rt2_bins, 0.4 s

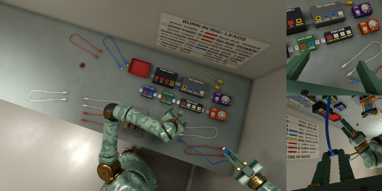R 592 -55 428, 8 86 -50, -99 1 -15, 16. L 569 197 274, 57 1 -82, 0 -100 -1, 90. Base. Camera 375 271 1272, 13 13 -98, 74 -67 1

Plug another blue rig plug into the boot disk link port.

0 130 127 151 134 128 117 255 128 128 128 128 128 128 46 128 128 128
